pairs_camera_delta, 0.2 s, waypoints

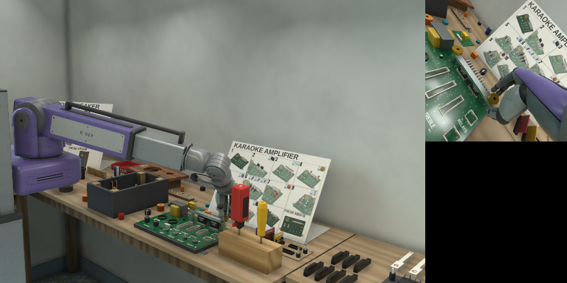R 41 249 1590, -2 98 20, 39 -18 90, 31, tips 15 25 122, 24 70 123, 7 70 123, -8 31 78, -18 32 70. Base. Camera 646, 3 -98 -21

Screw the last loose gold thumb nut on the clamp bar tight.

position x=+0 y=+0 z=+0 rotation rx=+0.0 ry=+0.0 rz=-0.1 grip=-1 thumb thumb_x=+0 thumb_y=+1 thumb_z=+0 index index_x=+0 index_y=-2 index_z=+0 middle middle_x=+0 middle_y=-2 middle_z=+0 ring ring_x=-1 ring_y=+0 ring_z=+0 little little_x=+0 little_y=+0 little_z=+0 | base forward=+0 left=+0 turn_left=+0.0
